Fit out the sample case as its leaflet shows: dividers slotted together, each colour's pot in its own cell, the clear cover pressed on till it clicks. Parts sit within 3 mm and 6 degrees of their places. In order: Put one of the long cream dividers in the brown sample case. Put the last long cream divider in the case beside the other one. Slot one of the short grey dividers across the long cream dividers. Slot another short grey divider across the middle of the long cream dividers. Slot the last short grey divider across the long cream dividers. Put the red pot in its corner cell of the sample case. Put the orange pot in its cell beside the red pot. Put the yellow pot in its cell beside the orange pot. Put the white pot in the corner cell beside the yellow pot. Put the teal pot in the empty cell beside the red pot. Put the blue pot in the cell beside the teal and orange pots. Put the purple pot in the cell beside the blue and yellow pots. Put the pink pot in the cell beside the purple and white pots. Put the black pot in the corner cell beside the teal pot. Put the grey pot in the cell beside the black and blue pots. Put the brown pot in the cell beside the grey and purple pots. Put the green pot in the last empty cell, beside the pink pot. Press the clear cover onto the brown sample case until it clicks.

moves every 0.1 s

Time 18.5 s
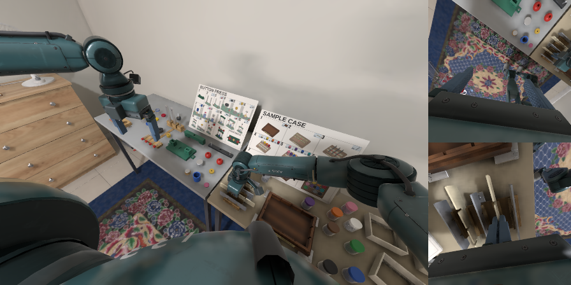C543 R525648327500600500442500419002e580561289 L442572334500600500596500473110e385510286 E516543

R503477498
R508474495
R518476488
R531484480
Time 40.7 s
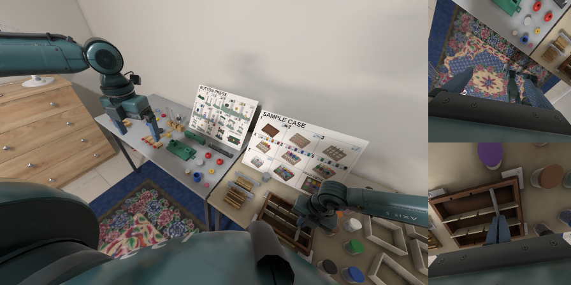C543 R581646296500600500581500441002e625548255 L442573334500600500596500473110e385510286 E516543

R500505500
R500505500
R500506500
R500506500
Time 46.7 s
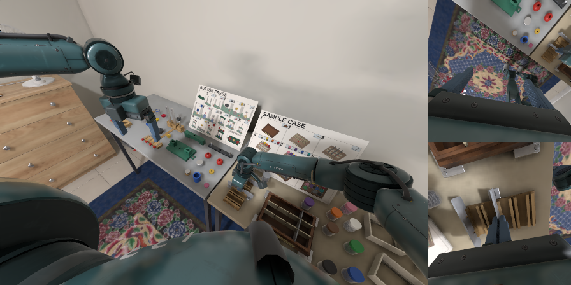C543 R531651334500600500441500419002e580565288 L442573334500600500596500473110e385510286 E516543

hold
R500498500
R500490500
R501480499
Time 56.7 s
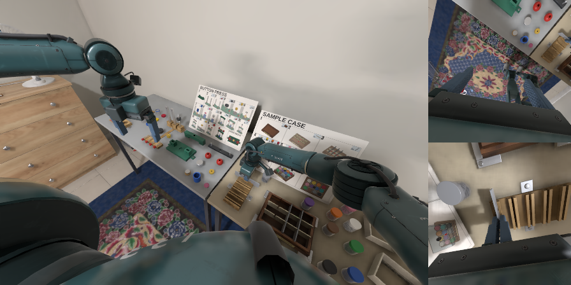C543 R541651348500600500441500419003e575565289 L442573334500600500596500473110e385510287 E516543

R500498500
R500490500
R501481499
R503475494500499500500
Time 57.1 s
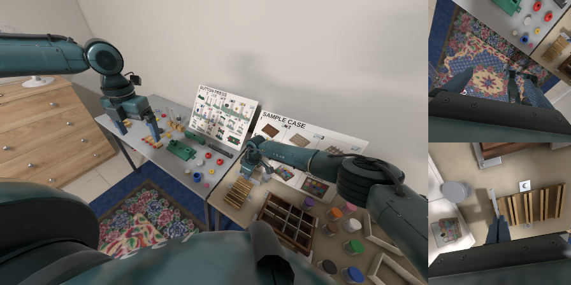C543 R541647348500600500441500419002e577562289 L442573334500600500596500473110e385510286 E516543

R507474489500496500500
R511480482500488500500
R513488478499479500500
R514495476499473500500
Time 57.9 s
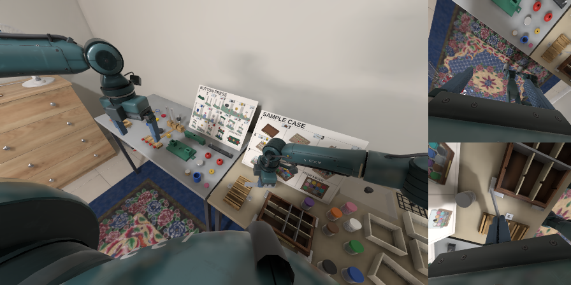C543 R551637331500600501499501400002e599553282 L442573334500600500596500473110e385510287 E516543

R514500477499471500500
R514500477500471500500e518492488
R513500477500470500500e517491488
R514501476499470500500
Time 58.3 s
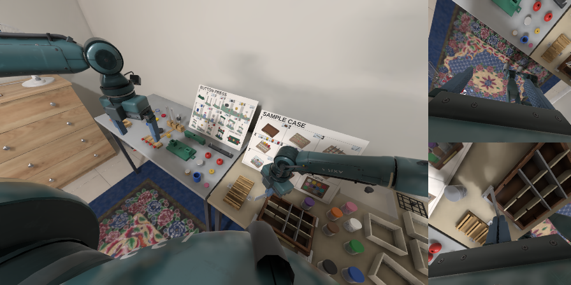C543 R556637322500600501537501407002e607550276 L442573334500600500596500473110e385510286 E516543

R515501475499471500500
R514503477500473500500
R512504480500476500500
R508506487500482500500
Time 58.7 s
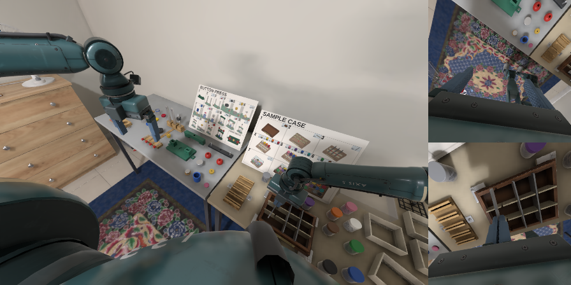C543 R562638312500600501572500431002e614548270 L442573334500600500596500473110e385510286 E516543

R505508492499489500500
R502508497
R500506500500499500500
hold
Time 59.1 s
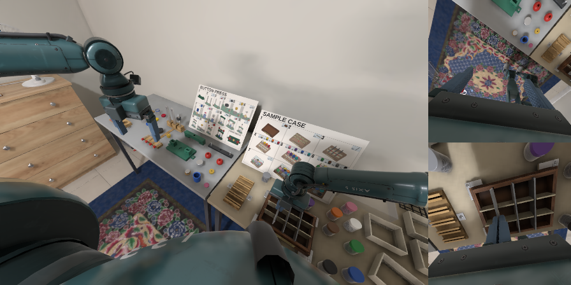C543 R564641309500600500581500442002e615549269 L442573334500600500596500473110e385510286 E516543

hold
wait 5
R500501500
R500502499
R500504499
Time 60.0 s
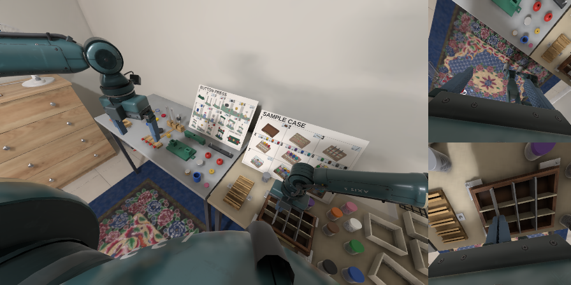C543 R564642309500600500581500442002e615550269 L442573334500600500596500473110e385510286 E516543

R500505500
R500506500
R500505500
R501503500
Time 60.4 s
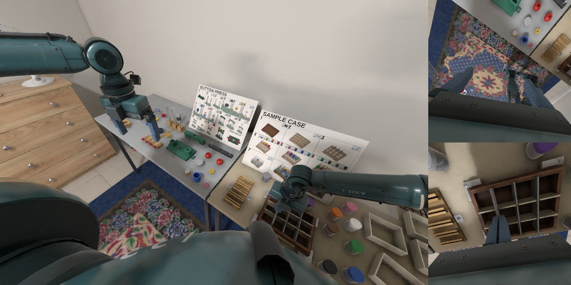C543 R564644309500600500581500442002e614551269 L442573334500600500596500473110e385510286 E516543

R501502500
R500502500
R500502500
R500503500
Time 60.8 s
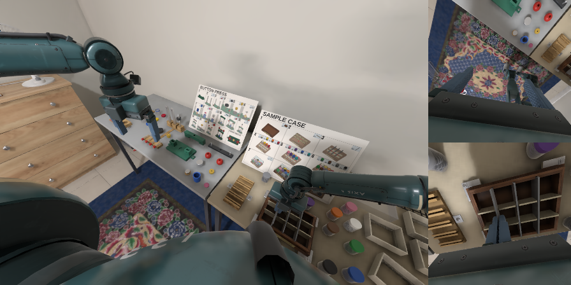C543 R564645309500600500581500441002e614552269 L442573334500600500596500473110e385510286 E516543

R500504500
R500505500
R500505500
R500506500
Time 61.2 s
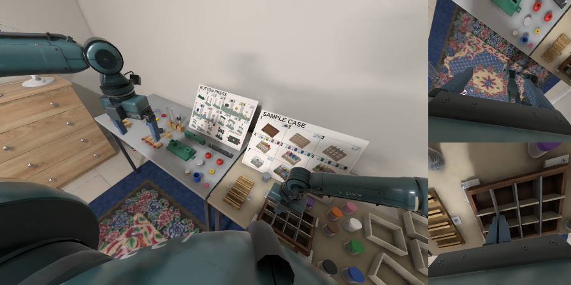C543 R564647309500600500581500441002e614553269 L442573334500600500596500473110e385510286 E516543

R500506500
R500505500
R500505500
R500505500
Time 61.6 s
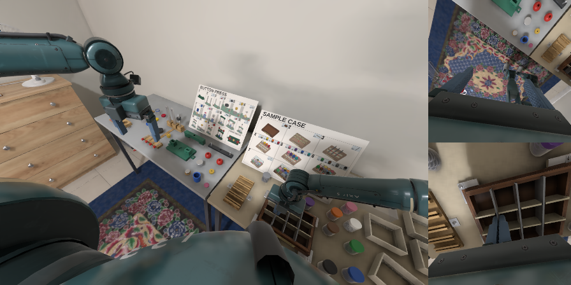C543 R564650309500600500581500441002e613554270 L442573334500600500596500473110e385510286 E516543

hold
R500500500
hold
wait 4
R499500500500500500540
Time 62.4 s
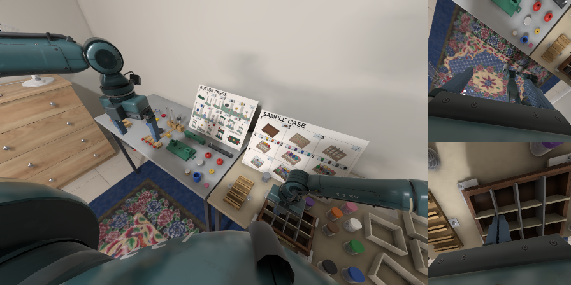C543 R564650309500600500581500441002e613554270 L442573334500600500596500473110e385510286 E516543

R499500500500500500540
R500500500500500500540
R500500500500500500534
hold
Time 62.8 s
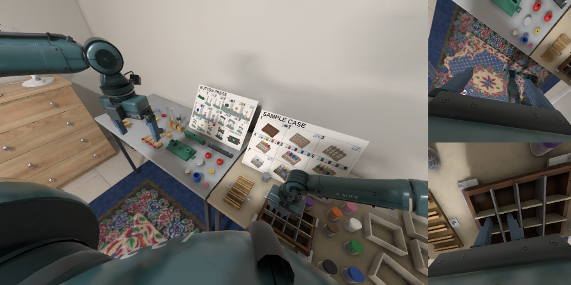C543 R564650309500600500581500441037e613554270 L442573334500600500596500473110e385510286 E516543

hold
hold
hold
R500499500
R500491500
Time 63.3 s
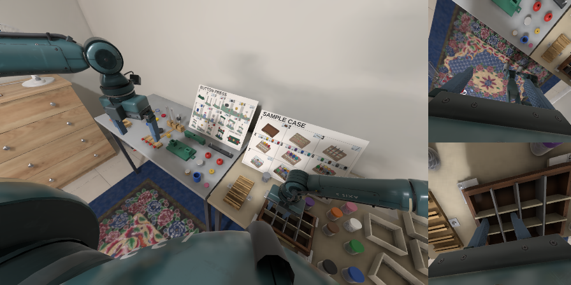C543 R564650309500600500581500441048e613554270 L442573334500600500596500473110e385510286 E516543

R501479500
R508470495
R517466489500501500500
R530471480500504500500
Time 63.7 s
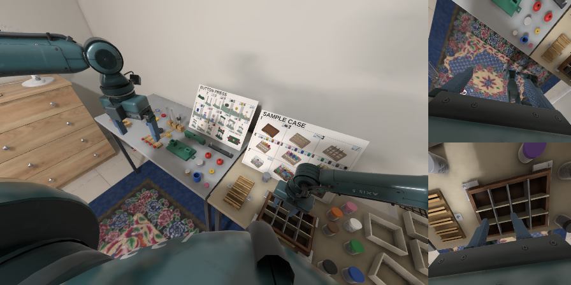C543 R567638306500600500581500441048e618548265 L442573334500600500596500473110e385510286 E516543

R542479471499508500500
R550489465499511500500
R552497464500513500500
R553500463500514500500
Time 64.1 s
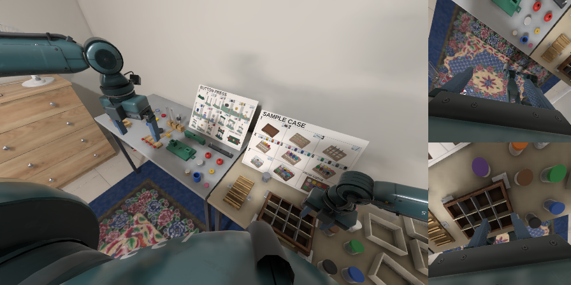C543 R587632293500600500571500429048e631543242 L442573334500600500596500473110e385510286 E516543

R553500463499514500500
R553500463499514500500
R553501463500514500500
R554501463500514499500
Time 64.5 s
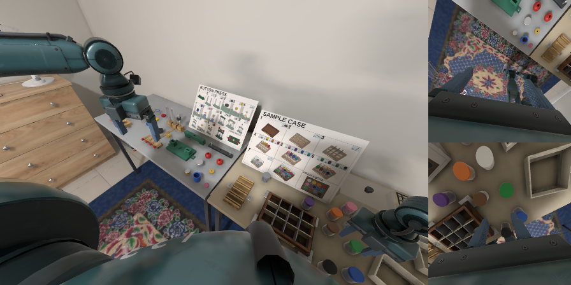C543 R610632276499600501554501416048e634542214 L442573334500600500596500473110e385510286 E516543

R554500463499514499500
R553500463499513500500
R554500463500514500500
R554500463500514499500e488502467
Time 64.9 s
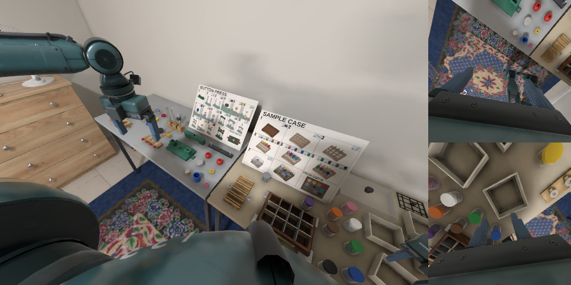C543 R631632262499600500538500408048e631542194 L442573334500600500596500473110e385510286 E516543

R553500464500513499500e489504474
R553500464500514500500e491503479
R554500462499514500500e494501487
R554501463499514500500e496503493
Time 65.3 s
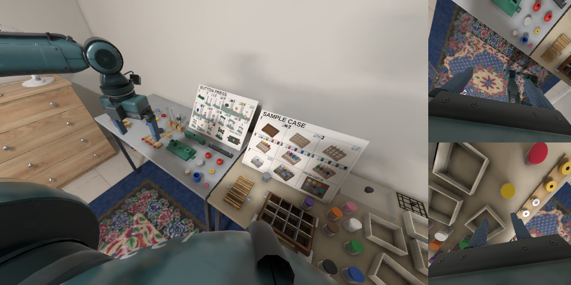C543 R657632244499600500516500401048e627543185 L442573334500600500596500473110e385510286 E516543

R554502464500514499500
R551507465500513499500
R547513467499512500500
R533517478500509499500
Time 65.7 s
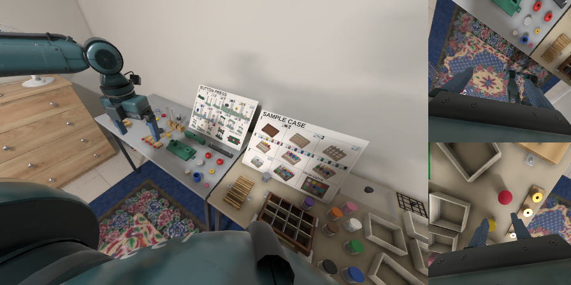C543 R676634231499600500498500400048e629543189 L442573334500600500596500473110e385510287 E516543

R518519488500506499500
R507515495500504499500
R502509499
R500505500
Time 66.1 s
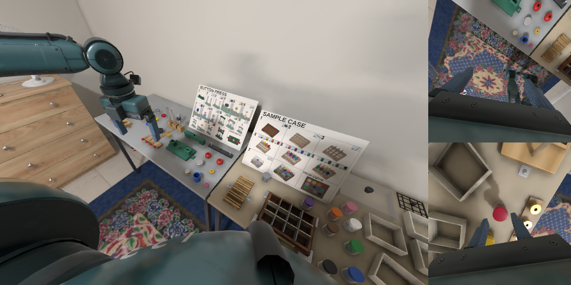C543 R684641226500600501490501401048e631543195 L442573334500600500596500473110e385510286 E516543

hold
hold
hold
hold
R500505499
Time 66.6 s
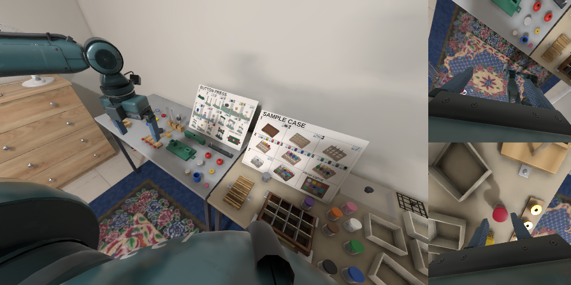C543 R684642226500600500490500401048e631543195 L442573334500600500596500473110e385510286 E516543

R501511498
R501514499
R500513500
R500508500
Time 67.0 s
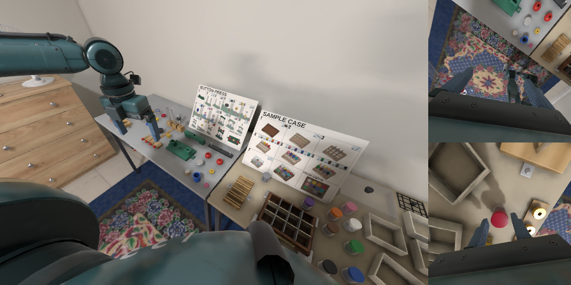C543 R684648225500600500490500401048e632543200 L442573334500600500596500473110e385510286 E516543

hold
hold
R500500500499500500460
R500500500499500500460
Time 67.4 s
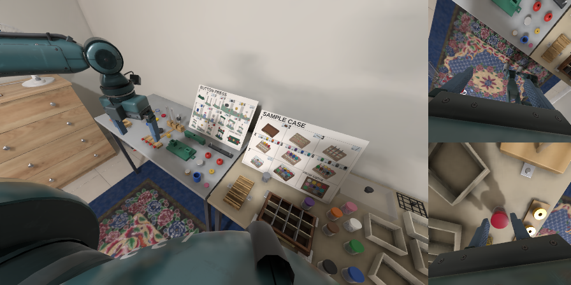C543 R684648225500600500490500401046e633544201 L442573334500600500596500473110e385510286 E516543

R500500500500500500460
R500500500500500500463
hold
hold
R500498500
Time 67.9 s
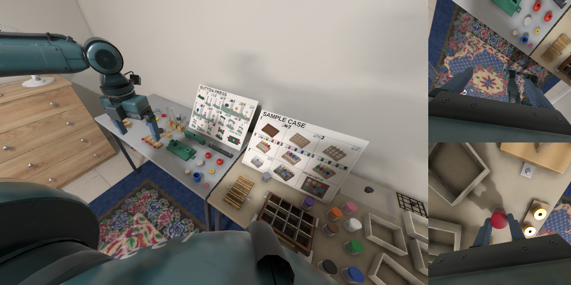C543 R684648225500600500490500401034e633544202 L442573334500600500596500473110e385510286 E516543

R499489500
R499478501
R496465503501500501500e492493472 Le500500500
R491457507
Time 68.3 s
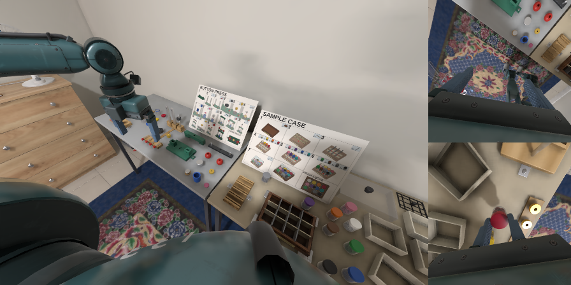C543 R683639226500600500490500401034e630542193 L442573334500600500596500473110e385510287 E516543

R481460515499499500500
R470469526500498500500
R460482534500497500500
R453492539500497500500
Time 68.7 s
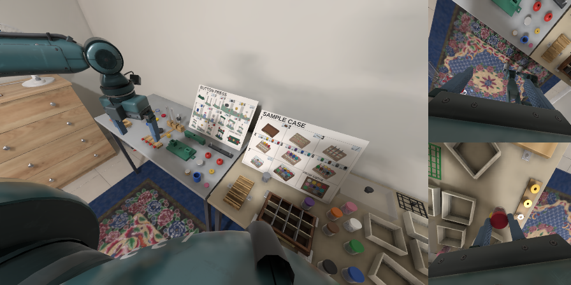C543 R671625236500600500492500400034e627539184 L442573334500600500596500473110e385510287 E516543

R450498540500496501500
R450500541500496501500
R449500541500496501500
R450500541500496501500
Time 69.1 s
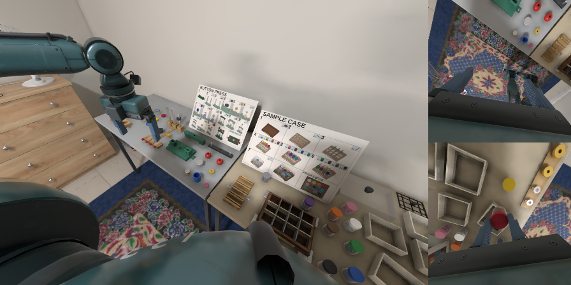C543 R650624253500600500498500400034e629539189 L442573334500600500596500473110e385510286 E516543

R451500540500495501500
R450500541500495500500
R451500540501496500500
R450500540501496500500
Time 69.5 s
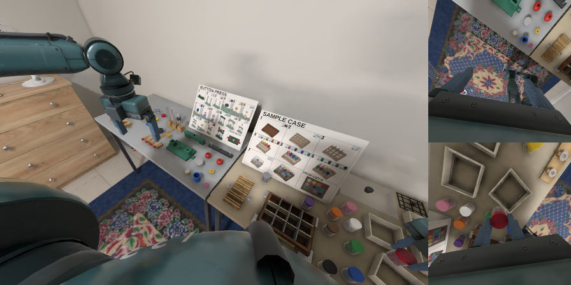C543 R628624271500600500505500400034e633541202 L442573334500600500596500473110e385510286 E516543

R450500540500496501500e507506548
R450500541500496501500e504504552
R451501541500496500500e500504555
R451503539500496500500
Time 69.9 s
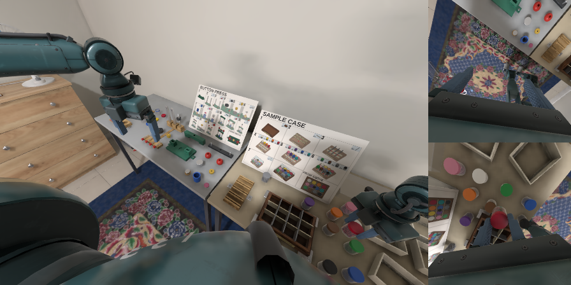C543 R607625288500600500511500401034e634544224 L442573334500600500596500473110e385510286 E516543

R456508536500496500500
R462515531501496500500
R476520519
R489521509501499501500
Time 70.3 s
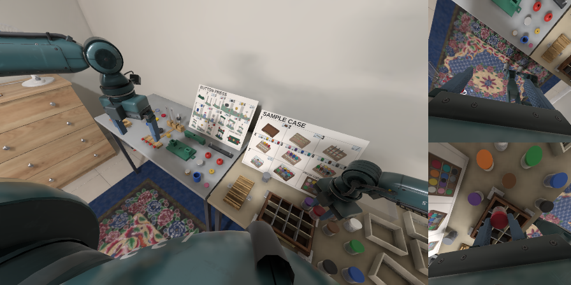C543 R591630301500600500516500401034e630548243 L442573334500600500596500473110e385510286 E516543

R498516502
R500509500
R501504500
hold
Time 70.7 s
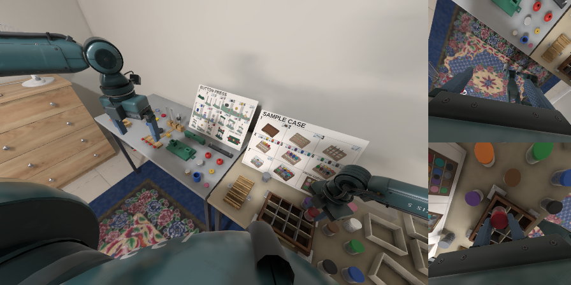C543 R590635302500600500516500401034e629551245 L442573334500600500596500473110e385510286 E516543

hold
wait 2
R500504500
R501508500
R500510500
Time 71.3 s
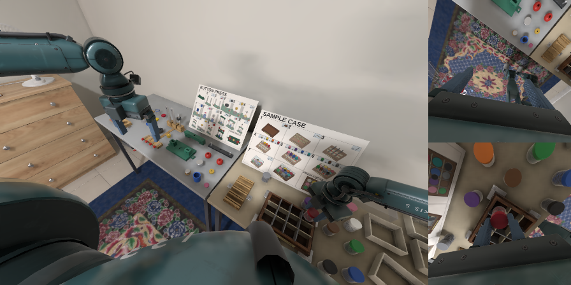C543 R590637302500600500516500401034e629551245 L442573334500600500596500473110e385510286 E516543

R500511500
R500514500
R500516500
R500512500
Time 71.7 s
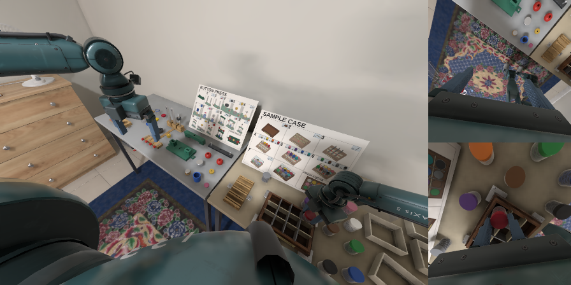C543 R590643302500600500516500401034e628554247 L442573334500600500596500473110e385510286 E516543

R500507500
hold
hold
R500500500
hold
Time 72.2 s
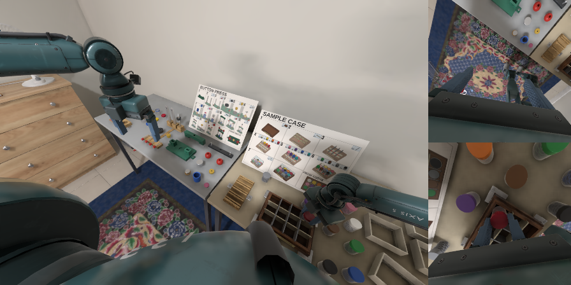C543 R590645302500600500516500401034e627555247 L442573334500600500596500473110e385510286 E516543

R500500500500500500514
hold
hold
hold
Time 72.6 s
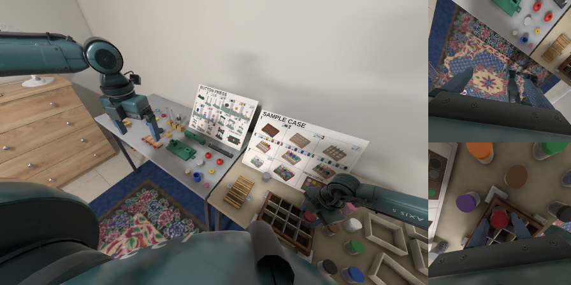C543 R590645302500600500516500401048e627555247 L442573334500600500596500473110e385510286 E516543

R500498500
R501491500
R502484500
R509484501
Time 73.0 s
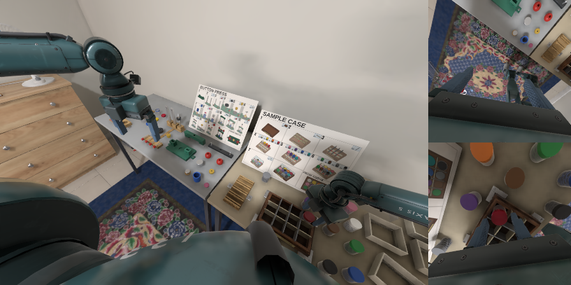C543 R591640302500600500516500401048e628553246 L442573334500600500596500473110e385510286 E516543

R520487503
R535492507e504490493
R548496509
R552500510
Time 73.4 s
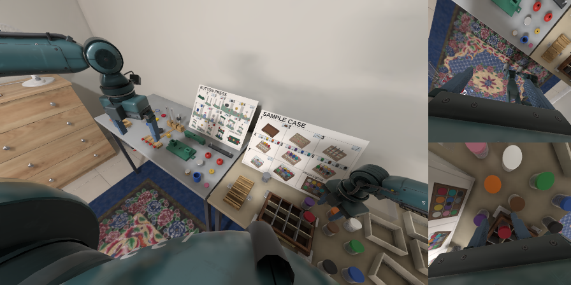C543 R607637305499600500516500401048e630550242 L442573334500600500596500473110e385510286 E516543

R550504508
R535507506
R520510503
R507509502
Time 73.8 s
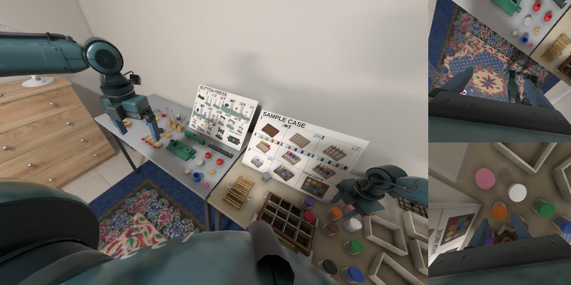C543 R621641307499600500516500401048e630551241 L442573334500600500596500473110e385510286 E516543

R502506501
R500503500
hold
hold
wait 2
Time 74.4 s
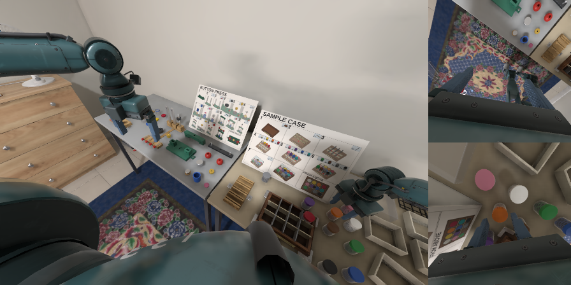C543 R621642307500600500516500401048e630552242 L442573334500600500596500473110e385510286 E516543

R500505499
R500511499
R500513499
R500511500
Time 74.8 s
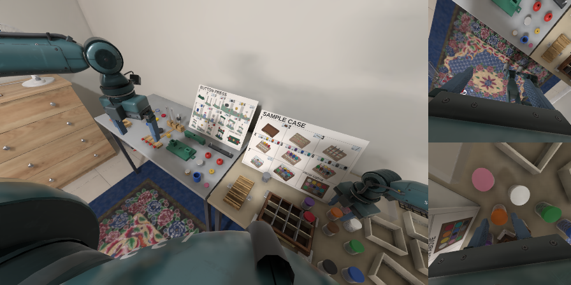C543 R621645307500600500516500401048e629553242 L442573334500600500596500473110e385510286 E516543

R500507500
hold
R500500500
hold
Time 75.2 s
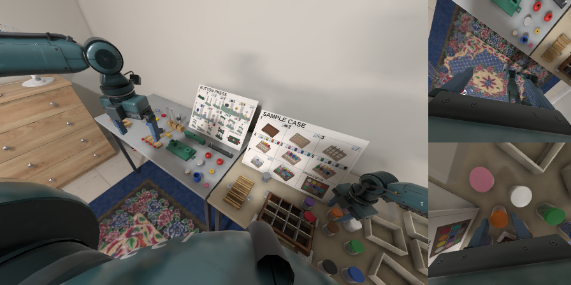C543 R621647307500600500516500401048e629554243 L442573334500600500596500473110e385510286 E516543

R500500500500500500460
R500500500500500500460
R500500500500500500460
R500500500500500500464
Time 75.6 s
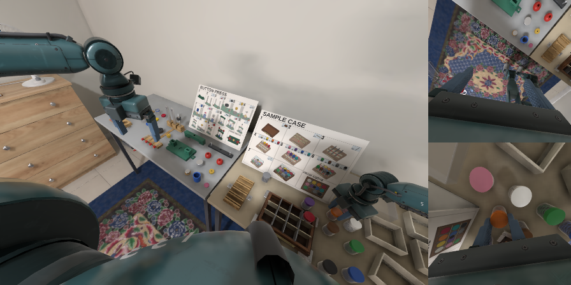C543 R621647307500600500516500401035e629554243 L442573334500600500596500473110e385510286 E516543

R500498500
R500488500
R499476501
R495465501
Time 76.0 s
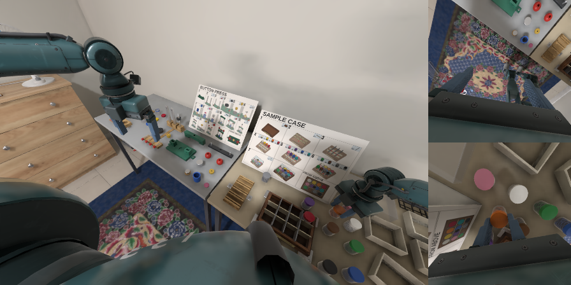C543 R620640307500600500516500401035e630552241 L442573334500600500596500473110e385510286 E516543

R489461500
R475469501
R460480501499500500500
R447491501e495497517
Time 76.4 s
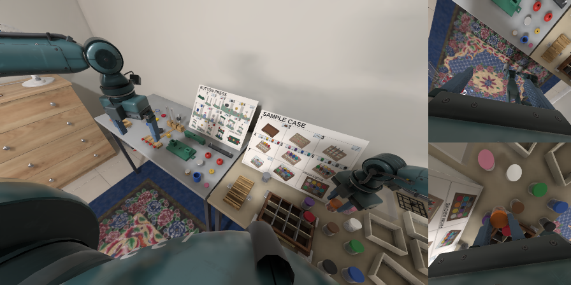C543 R607628307500600500516500401035e631548240 L442573334500600500596500473110e385510286 E516543

R440498502e492499524
R441503502
R449506501500500500500
R467512500
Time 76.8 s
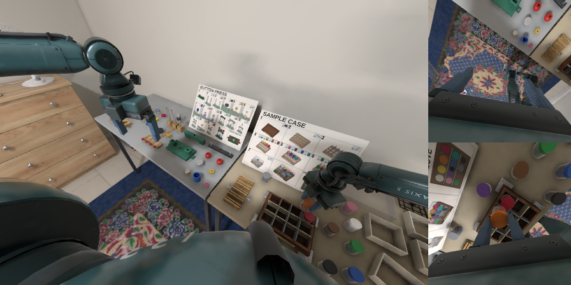C543 R584630308500600500516500401035e627549251 L442573334500600500596500473110e385510286 E516543

R484516500
R496514500
R499509500
hold
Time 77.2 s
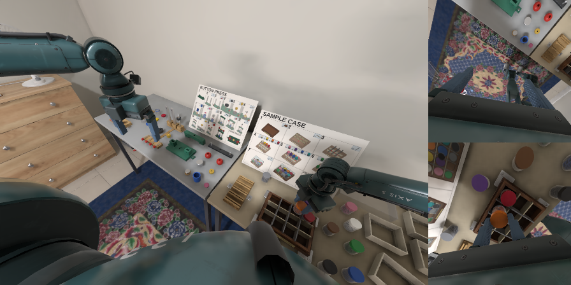C543 R582635308500600500516500401035e625552254 L442573334500600500596500473110e385510286 E516543

hold
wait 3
R500504500
R500508500
R500511500
